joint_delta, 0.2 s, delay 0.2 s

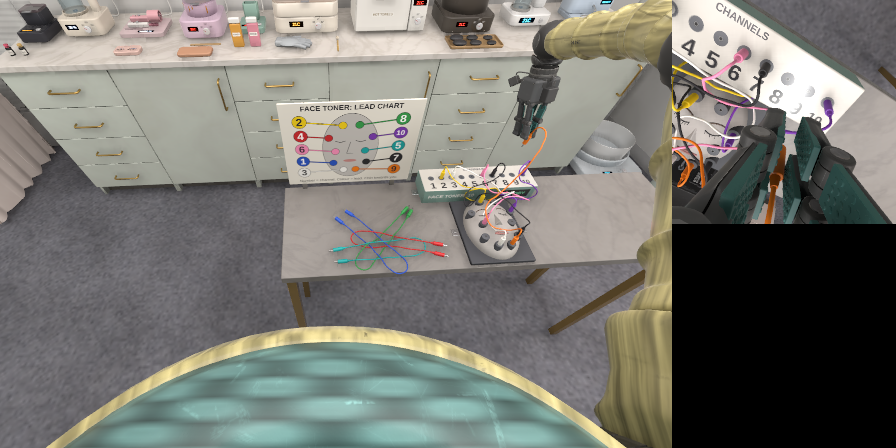R joints 109 29 20 48 143 79 -23, 898 -554 227, -26 -6 -96, 31 -95 -2, 11. Torso joints 788. Base. Camera 125 -1 808, 60 0 -80, 0 -100 0

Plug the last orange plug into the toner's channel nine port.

R395484543367473554464495 T501
